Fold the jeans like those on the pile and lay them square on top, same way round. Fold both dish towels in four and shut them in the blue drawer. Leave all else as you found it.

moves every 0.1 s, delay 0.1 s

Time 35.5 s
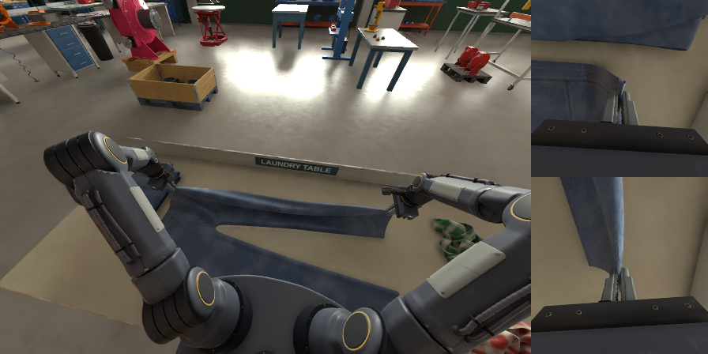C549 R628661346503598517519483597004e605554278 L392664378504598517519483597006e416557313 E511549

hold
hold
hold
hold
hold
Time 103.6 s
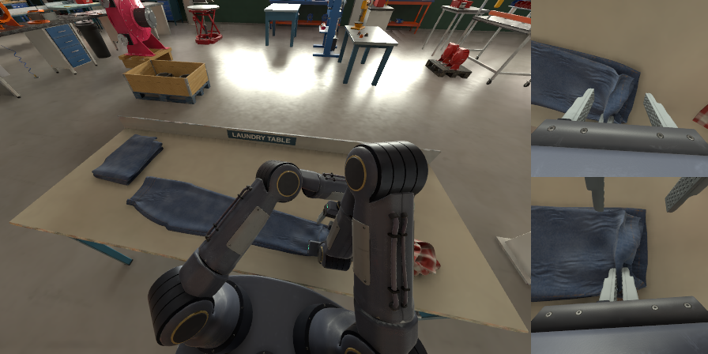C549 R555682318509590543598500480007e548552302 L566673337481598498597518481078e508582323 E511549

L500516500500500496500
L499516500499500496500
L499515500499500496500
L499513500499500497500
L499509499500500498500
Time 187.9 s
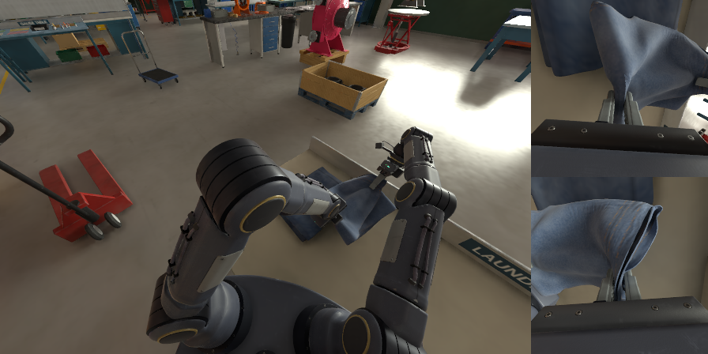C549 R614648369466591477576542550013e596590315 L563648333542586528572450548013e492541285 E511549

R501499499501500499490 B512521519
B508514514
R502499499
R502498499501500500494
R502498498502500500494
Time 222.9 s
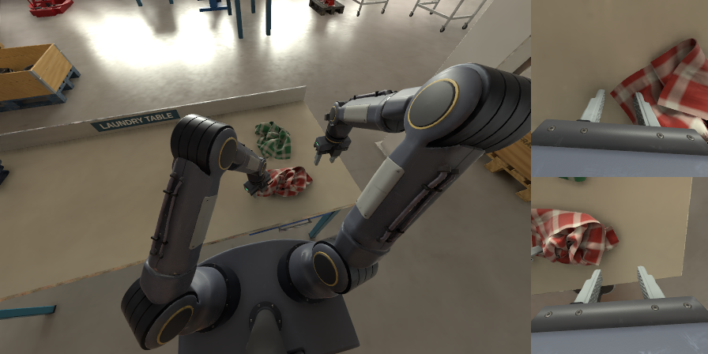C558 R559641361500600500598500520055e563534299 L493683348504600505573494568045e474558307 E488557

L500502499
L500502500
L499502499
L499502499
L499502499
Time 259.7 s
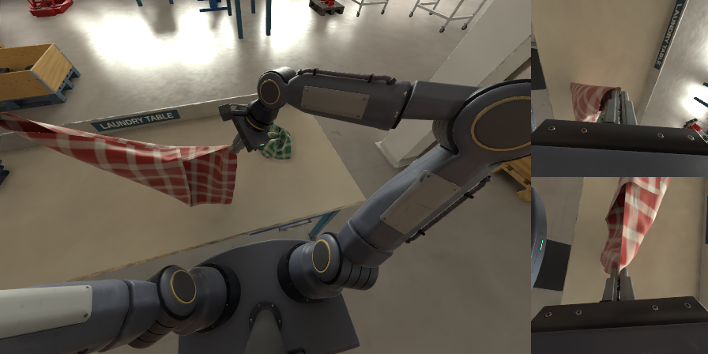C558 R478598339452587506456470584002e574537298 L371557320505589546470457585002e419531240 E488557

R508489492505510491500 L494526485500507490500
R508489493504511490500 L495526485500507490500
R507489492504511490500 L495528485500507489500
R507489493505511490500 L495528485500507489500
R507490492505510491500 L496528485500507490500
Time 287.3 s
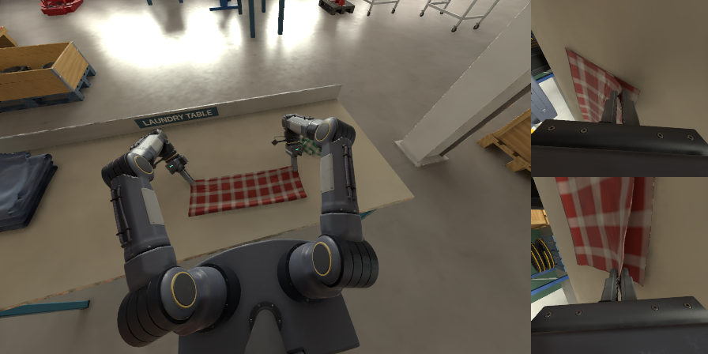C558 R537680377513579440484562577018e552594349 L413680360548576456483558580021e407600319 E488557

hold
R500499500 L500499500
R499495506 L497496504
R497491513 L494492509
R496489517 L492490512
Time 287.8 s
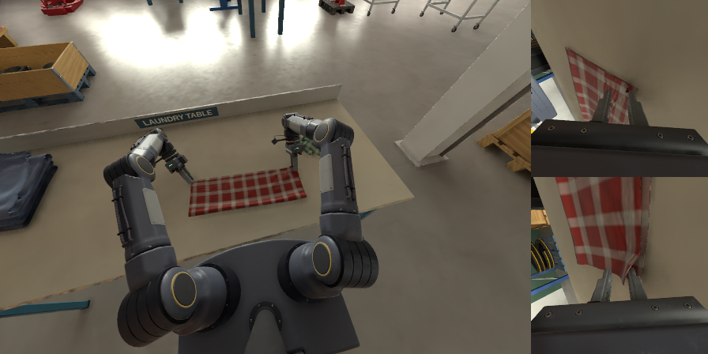C558 R536679380513579440484562577024e551596349 L412679362548576456483557580024e408603320 E488557

R496490517 L493491512
R497490517 L494491509
R497490515 L497494504
R498493509
hold
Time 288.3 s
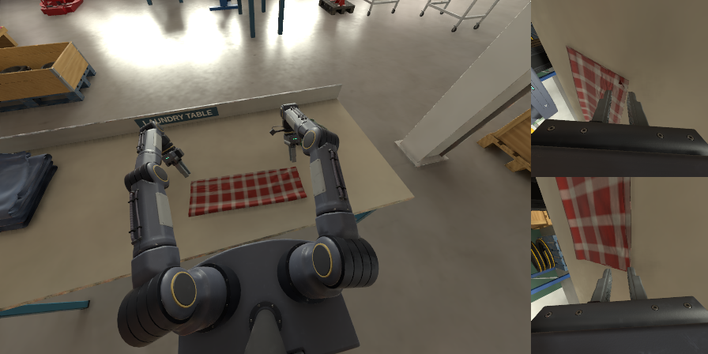C558 R535674389513579440484562577024e544605350 L409676366548576456483558580024e411616321 E488557

hold
hold
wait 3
R501499497
hold
hold
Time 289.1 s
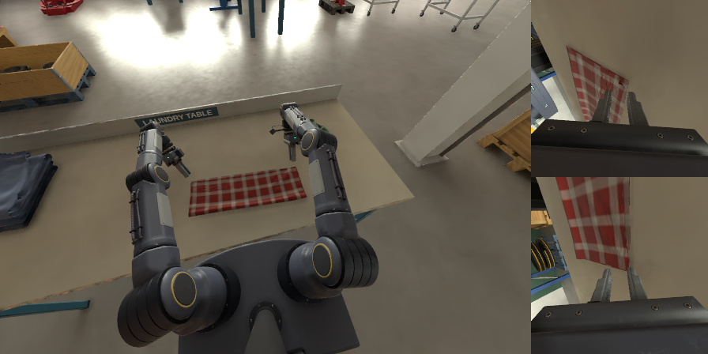C558 R535674389513579440484562577024e544605350 L409676366548576456483558580024e411616321 E488557

hold
R496497496502503499500 L501497496503503500500
R492494492505506498503 L502495495505506499503
R486489487508509497500 L502491493507510498500
R483488484509511496504 L502491493508512498504
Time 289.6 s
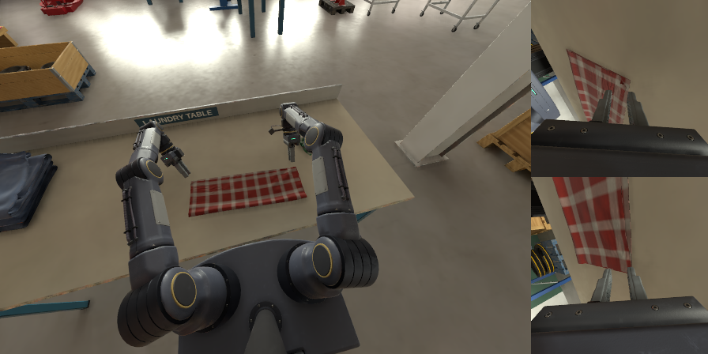C558 R532672386511582444491557581025e547595349 L409674365546578456490553584024e409605320 E488557

R479487482510513496500 L501490494509514498500
R478488482511514496500 L501491494510514498500
R477489482511514496500 L502492495510514498500
R476490482510513495503 L502492495509514498503
R475491483510513496500 L502493495509513498500
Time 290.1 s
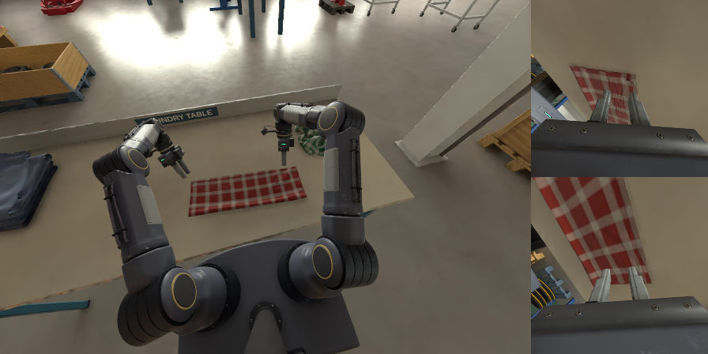C558 R520667377506590458515541590031e550574342 L410670363538583459514538591031e408590318 E488557

R474492483510513496500 L501494496509513497500
R473494481510513496500 L501495496509513497500
R472496481510513496503 L502497496509513498503
R471498481510513496500 L502498496509514498500
R469498480509514497500 L502499496508514498500
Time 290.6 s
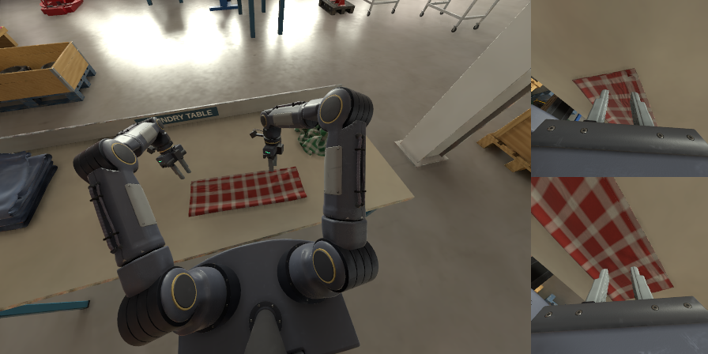C558 R506664368505596473539523589034e544562335 L411668361532588464537523590034e408581314 E488557

R467499478508515499500 L502500496507514499500
R466500477508515500503 L502500496506513499503
R462500475508515500500 L502499497506514499500
R460500474508515500500 L502500497506514499500
R458501474508516500500 L502500497506514499500
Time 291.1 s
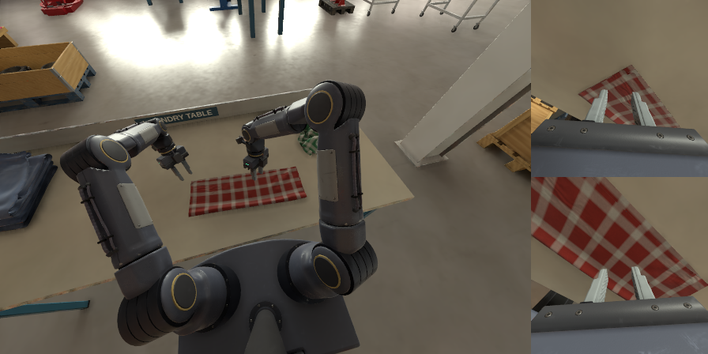C558 R487665357501599487561510578037e533554328 L411669360526591467559512580037e408577312 E488557

R458501474508516500503 L502499497506514499503
R457501474508515500500 L503500497506514499500
R456501475507515500500 L503500497506513499500
R456501476507515500500 L503500497506513499500
R456501477508516500504 L503500498506514499504
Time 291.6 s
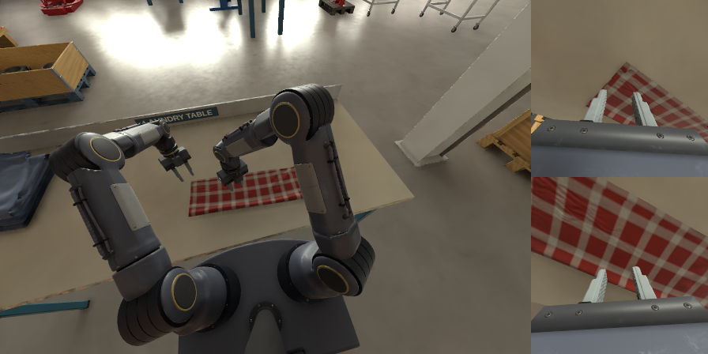C558 R465666344499600500581500559040e513551317 L412669359520594472577503564040e407573309 E488557

R456501477508516500500 L503500498506514499500
R456502479508515500500 L503500497506514499500
R459502482508515500500 L503500497505513499500e495497495
R460503484507514500500 L504501497505514498500
R461508485506512499500 L504505496505513498500
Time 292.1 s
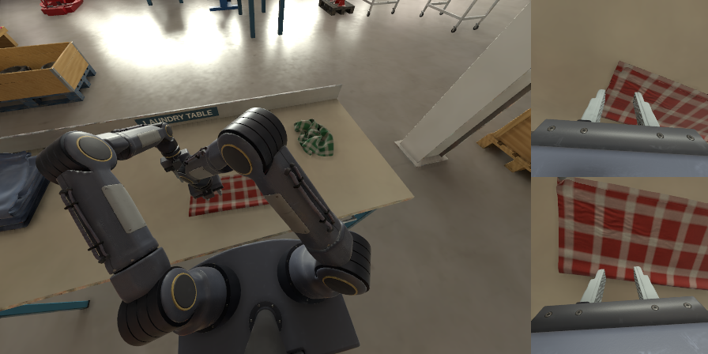C558 R443667334502599514593493535044e493555301 L414670358516596476590495543044e406570307 E488557

R462515486504509499500 L505510496504513498500
R462522487504508499500 L505516496504513498500
R465525489504507499500 L505520496504512497500
R471523490503505499500 L505518496503510498500
R480517494502504500500 L503512497502507499500
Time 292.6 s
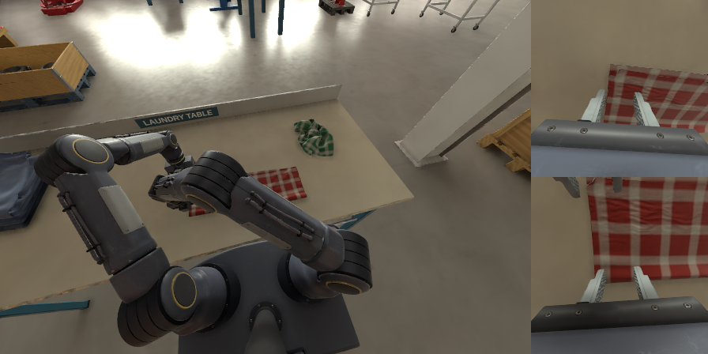C558 R424678328507598520597488521044e477571292 L416678357516597480597489522044e404573307 E488557

R490508497 L503505498501504500500
R498502499
L501499499
hold
hold
hold
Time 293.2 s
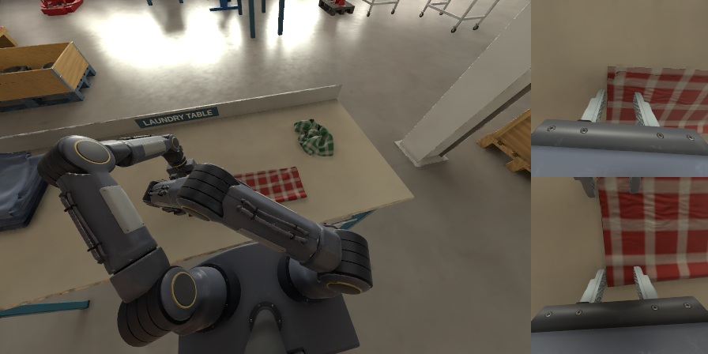C558 R421680327507598520598489519044e474575291 L416680356515597480598489519044e404573307 E488557

R501499500
R502499501
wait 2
R501499499
hold
R499501499 L500501499
R496504499 L498504498
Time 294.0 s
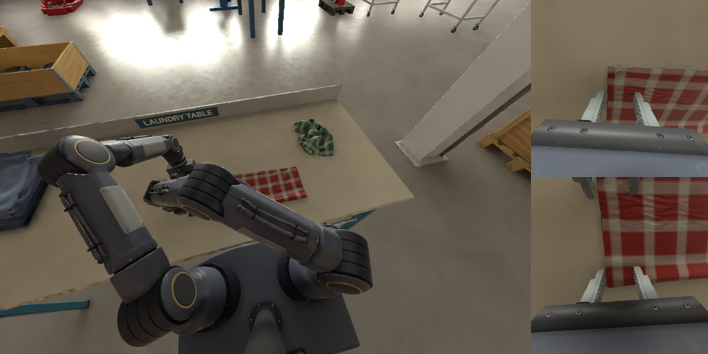C558 R421680328507598520598489519044e474575292 L416680356515597480598489519044e404573307 E488557

R496506499 L498506498
R498504499 L500505498
R501503500 L501503499
R501502500 L501502498
R501502500 L501502499
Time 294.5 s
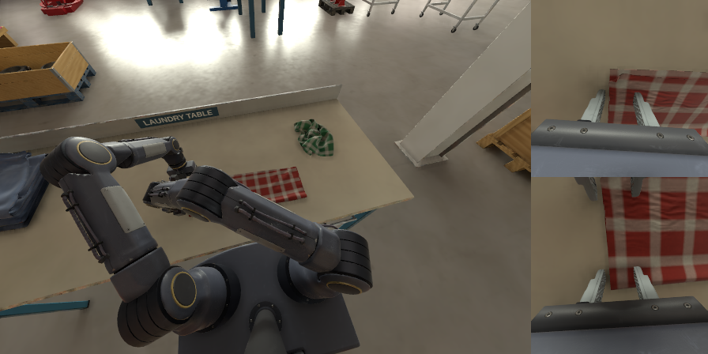C558 R420683328507598520598489519044e473578292 L415683356515597480598489519044e403575308 E488557

R501502500 L502503498
R501502500 L502503499
R501503500 L502502498
R501503500 L501502499
R502503500 L501502499
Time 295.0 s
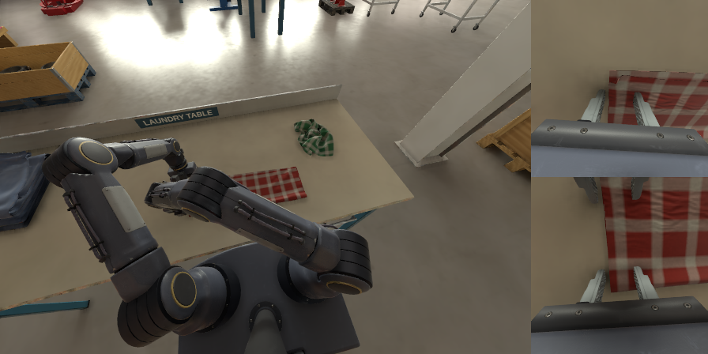C558 R420684328507598520598489519044e473579292 L415684355515597480598489519044e403576308 E488557

R502503500 L502503499
L502503499
R502502500501500499494 L502503499500500499493
R503502500 L503502499500500498500
R504502501501500498490 L504502499500500498490
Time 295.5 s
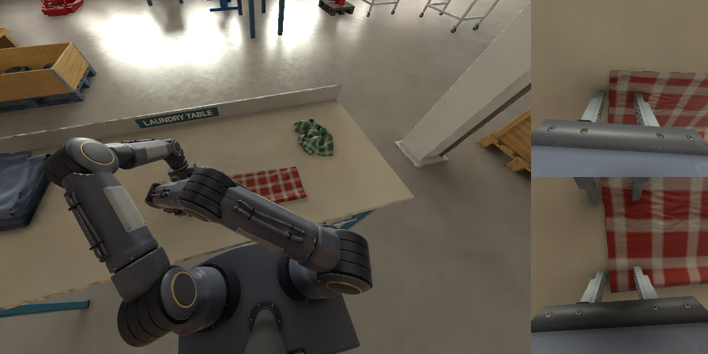C558 R419684328507598521598489519044e472579292 L415685356515597480598489519044e403576309 E488557

R505502501 L505502499500500497500
R506502501500500497486 L507501500501500497494
R507502500501501497500 L508501500501500497500
R507502500501501496495 L507501500501500496495
R507502500501500496500 L507501500
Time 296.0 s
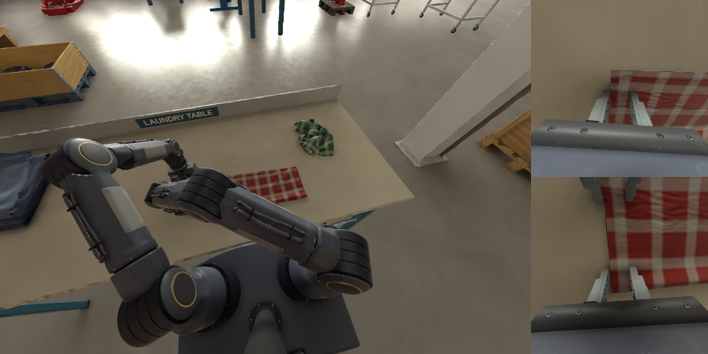C558 R421684328510597522597486518027e472579292 L416685356518597481597486519027e402576308 E488557

R507502501500500496495 L507501500500501496495
R507502501501500496500 L508501500501501495500
R507502501501500495495 L507501500501500494495
R507502501501500494500 L507501500501500494500
R507502501501500493496 L505501500501500494496
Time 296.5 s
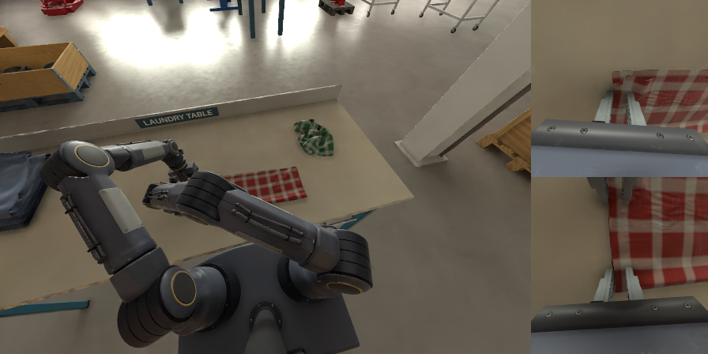C558 R422684329515596522596481519018e472581292 L418684356524595481596480518019e400578307 E488557

R507502501502500493500 L507501500501500493500
R507502501502500493495 L506501500501500493495
R507502501502500492500 L507501500502500493500
R507502500501500494496 L505501500502500495496
L506501500
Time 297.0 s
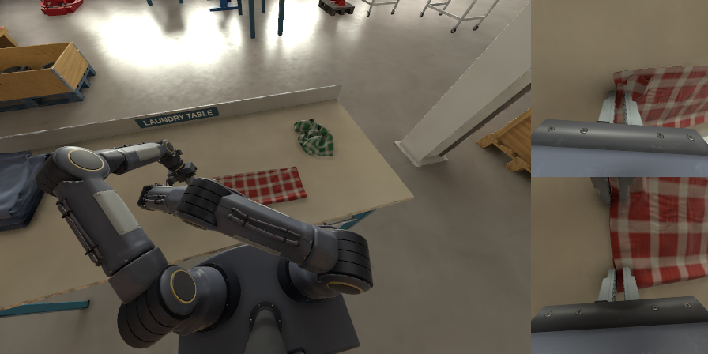C558 R423684329525594524594470518006e470586290 L419684356533593484594470518005e397580305 E488557

R505502500 L504500500500500499495
hold
L501500499
L501501499
hold
L501502499
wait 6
R504503500 L501501499
hold
R504502500
L501502499
hold
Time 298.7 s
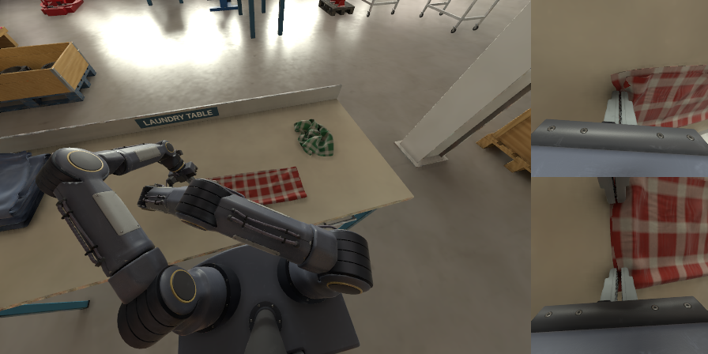C558 R424684329525594524594470518006e469586290 L420685356534593484593469518002e396580306 E488557

hold
hold
hold
L501501499
hold
hold
L501502499
hold
hold
hold
R503503500
hold
R503502500 L501501499
hold
L501502499
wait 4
R503503500 L501501499
hold
L501502499
R503502500
hold
hold
hold
L501501499
hold
hold
L501502499
hold
hold
R503503500
hold
hold
R503502500
hold
hold
hold
R501499500500500500500 L501499500
hold
hold
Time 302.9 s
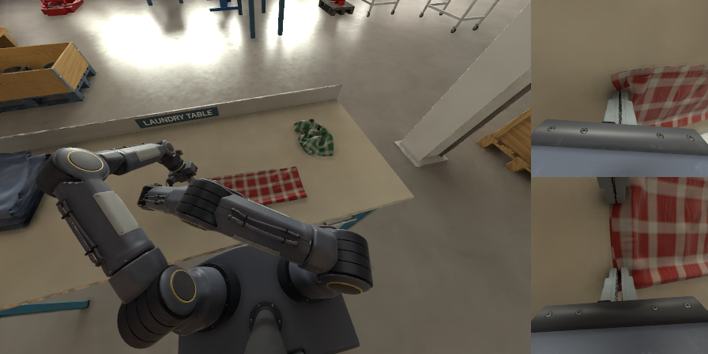C558 R424684329525594524594470518005e469586290 L420684356534593484593469518002e397580305 E488557

hold
R501500498500500500512 L501499499500500500516
R502501499 L501500498
R503502499501500499500 L501501498
hold
hold
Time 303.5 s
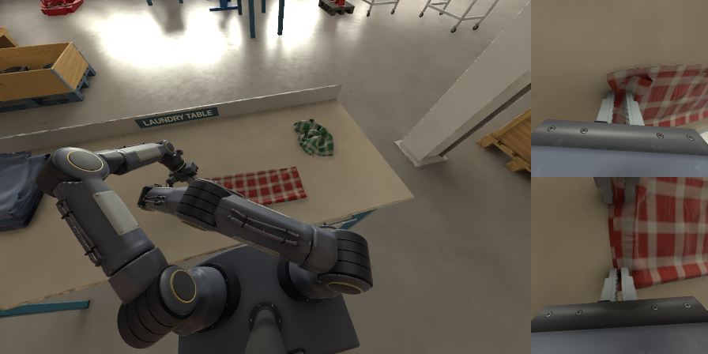C558 R424684329527593525593468517013e469586290 L420684357535592484593468518016e396580305 E488557

hold
L497503498500500501497
R497501498 L496501498
R497498498499500501516 L496498498499500501515
R496496497499500503500 L495495498499500502500
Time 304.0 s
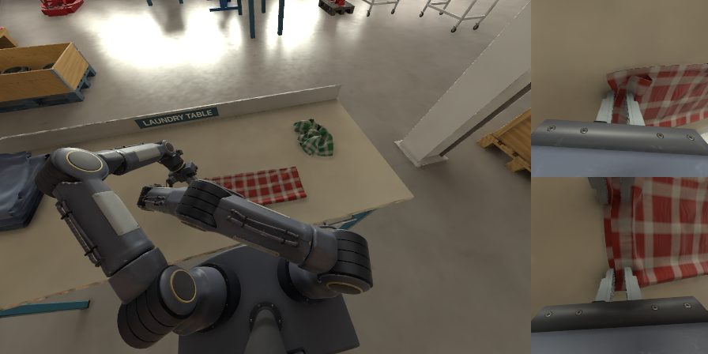C558 R424683329528593525593468518028e469586290 L419684356534592484593468518017e396580305 E488557

R496495497499500505507 L497493500499500504518
R499494497499500507500 L499494500499500507500
R500495498499500508505 L501496500499500509527
R501497499499500509500 L500497500498500509500
R500498499499500510505 L499498500498500510505
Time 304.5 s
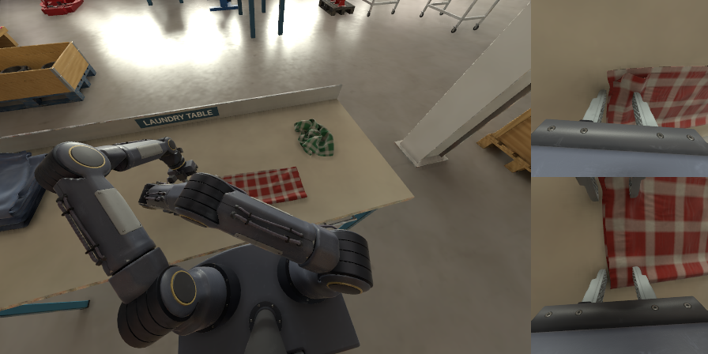C558 R423682328517596523596479518040e472579290 L419682356524595481596479518040e401576307 E488557

R501498499498500510500 L500498500498500510500
R502498499498500509503 L501499500498500510500
R503498499499500507500 L501499500499500508500
R503499499499500505500 L501499500499500506500
R502499499499500504500
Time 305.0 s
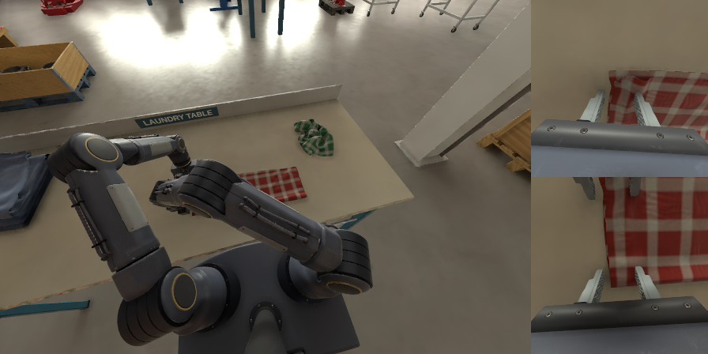C558 R424681328503598520598493519048e476572292 L418682357509597479598495519046e408573310 E488557

L502499500500500501503
hold
L501499499
hold
hold
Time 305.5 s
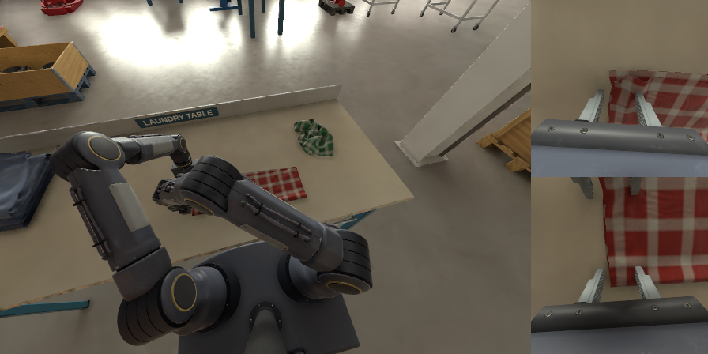C558 R424681328501598520598495519048e477571293 L418681357509597479598495519049e408573310 E488557

hold
hold
hold
L502499499
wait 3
R501501499 L501500500
R499504499 L501503499
R498506500 L502506499
R499506500 L501506498
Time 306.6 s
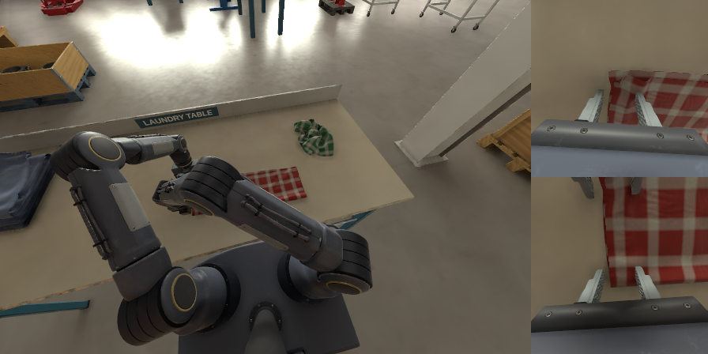C558 R423682328501598520598495519048e476573293 L419682357509597479598495519049e408574311 E488557

R501504500 L501504499
R502502500 L501502498
R502502500 L501502499
R501502500 L501502499
R501503500 L501503499
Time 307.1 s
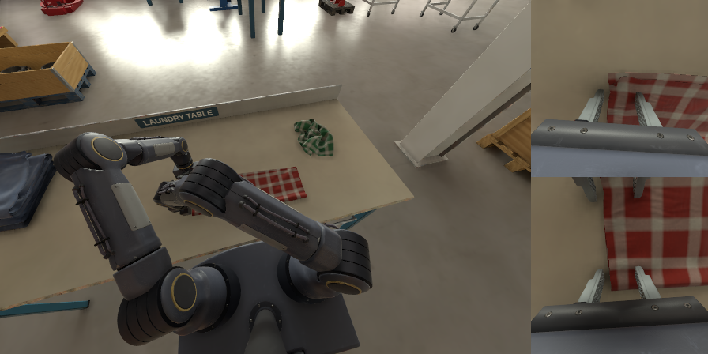C558 R423685328501598520598495519048e475574293 L419685356509597479598495519049e408575311 E488557

R501503500 L501503498
R501503500 L502503498
hold
R502503500500500499492 L502503498499500500491
R503503500 L503503498
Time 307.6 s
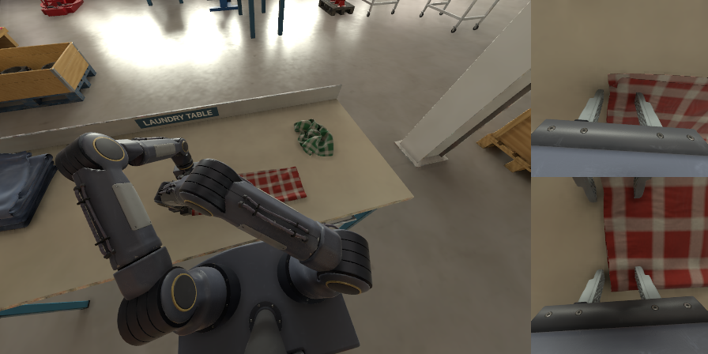C558 R423685329501598519598496519048e475574294 L419685357508597479598496519049e408575312 E488557

R504502500501500499487 L504502498500500499486
R505502500 L505502499
R505502500500500498482 L505502499500500499483
R506502501 L505502499499500499500
R506502501500500498494 L504502499499500499496
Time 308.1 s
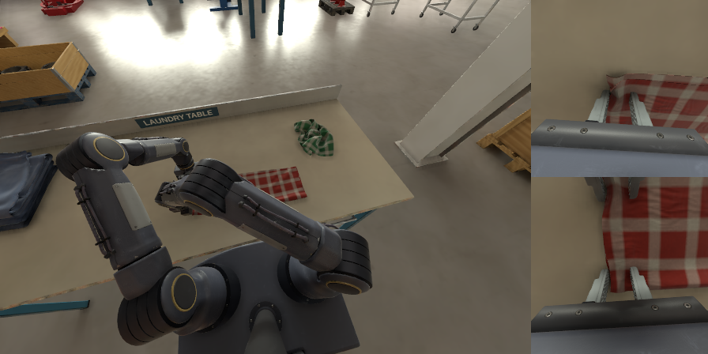C558 R423685329501598519598495519031e475574294 L420685357509597479598495519030e409575312 E488557

R507502501 L504502499500500499500
R506502500501500498495 L504502499500500499496
R506502500 L505502499
R505502500500500498495 L504502499500500499495
R506503500500500498500 L505502499
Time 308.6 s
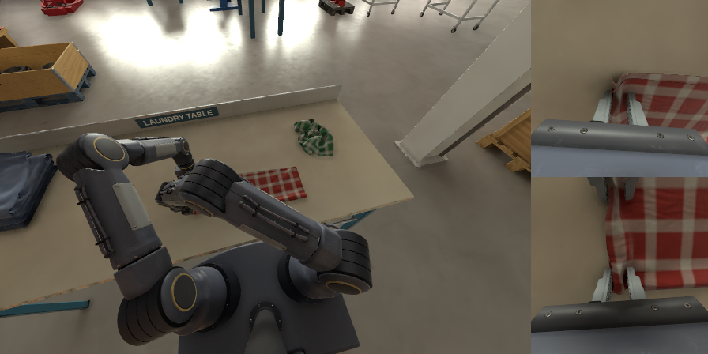C558 R425685329503598520598493519018e476574294 L421685357511597479598493519018e408575312 E488557

R505502500500500498496 L504502499500500499496
R506503500501500498500 L505502499500500498500
R506502500501500498493 L504502499500500498493
R506503500501500497493 L505502500501500498493
R504503499500500497500 L504502500501500498500
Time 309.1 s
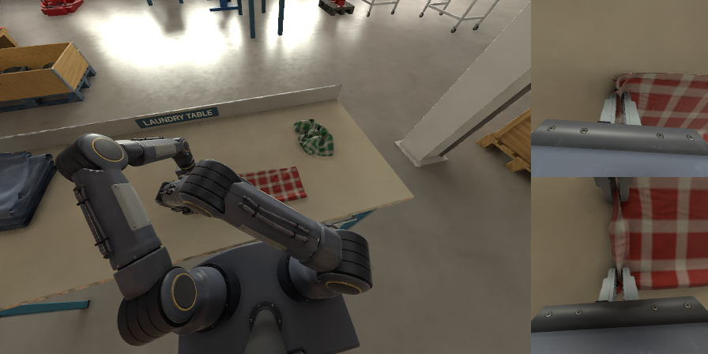C558 R426685330506598521598490519008e475574293 L422685357513597479598491519007e407576311 E488557

hold
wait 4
R503502499
hold
hold
R505495499500501500497 L504495499
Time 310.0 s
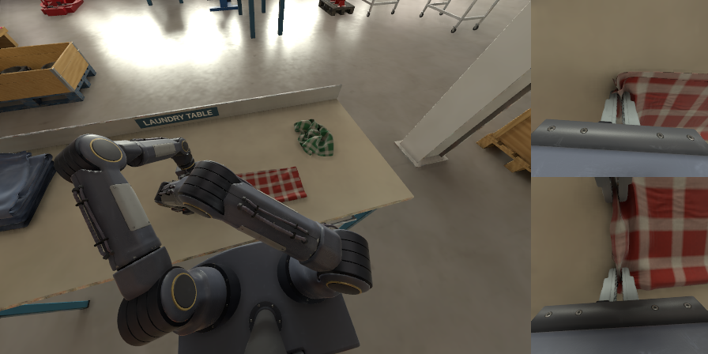C558 R427685330507597521598489519008e475575293 L423685357515597480598489519007e407576311 E488557

R508488499500501500505 L507487500
R510478500500500500505 L511477501500500500497
R512471501500500501500 L513470501500500501500
R514468501 L514468502
R515470501499500502505 L515470501499500502505
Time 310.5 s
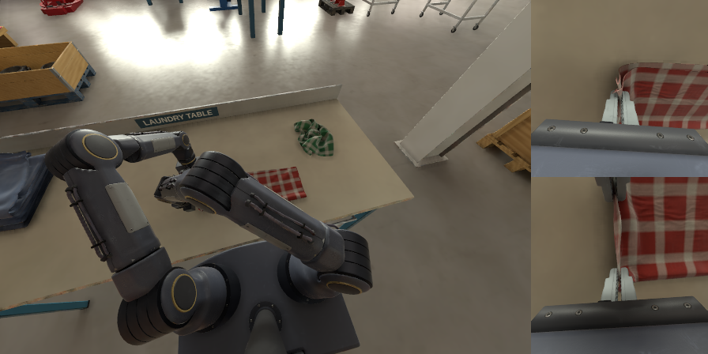C558 R432674330506598521598490518004e481564292 L427674358514597480598490519005e410568308 E488557

R516471502499500502500 L516471502499500503500
R518471502499500503500 L518470502500500503500
R520473502500500503500 L519472502500500503500
R521474502499500503500 L520474502499500503505
R523476503499500504500 L522477503499500504500
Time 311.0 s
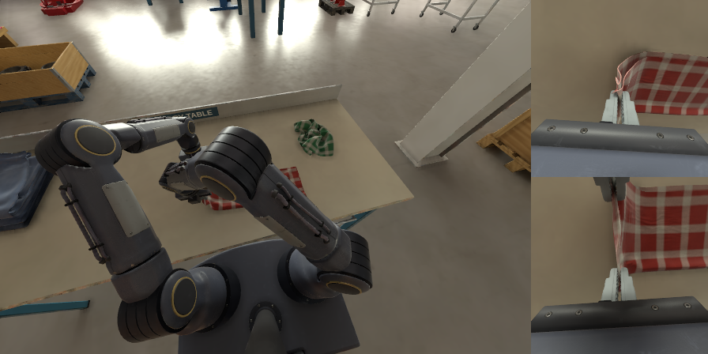C558 R440660331502598520598495518004e492551292 L436660359509597479598495519006e417561307 E488557

R524477503499500505500 L524478503499500505500
R526479503499500505500 L526479503499500506500
R526482503499500505500 L526481504499500505500
R523486503499500504500 L522486503499500504500
R517491502 L516491502499500503500
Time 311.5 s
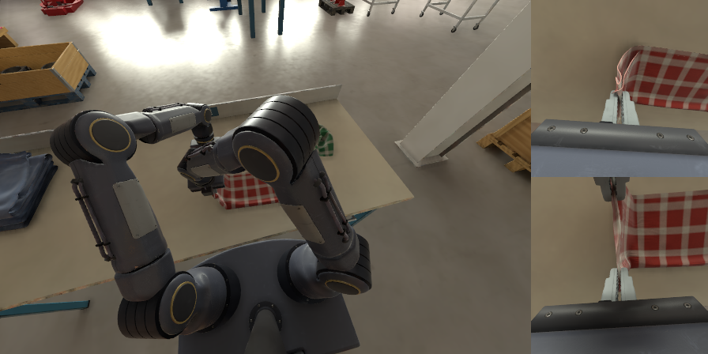C558 R452650334493598518598504519004e507541294 L448650361501597477598504519006e427557308 E488557

R508495500499500501500 L508496500
R503498500 L503498500
hold
hold
hold
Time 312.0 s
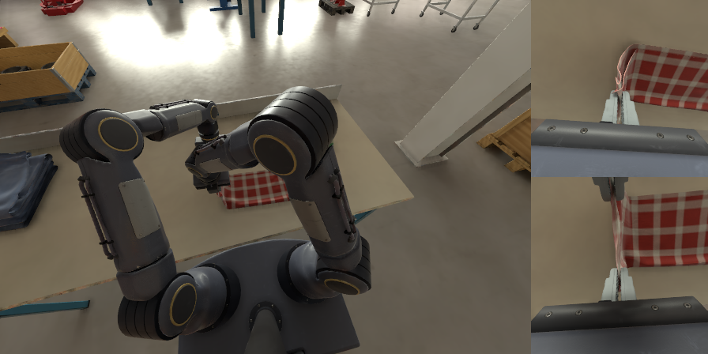C558 R455649334492598517598505519004e510540294 L450649361500597476598505519006e428557308 E488557

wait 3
B500497500
B500486500
B499471500
B499457500
B499446499
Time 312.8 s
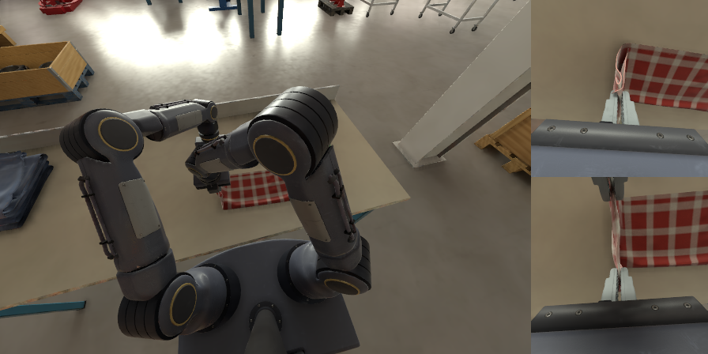C558 R456649334492598517598504519004e511539294 L451649362500597476598505519006e430557309 E488557

B499439499
B499437500
B499440500
R498499498501500500500 B499445500
B499456499
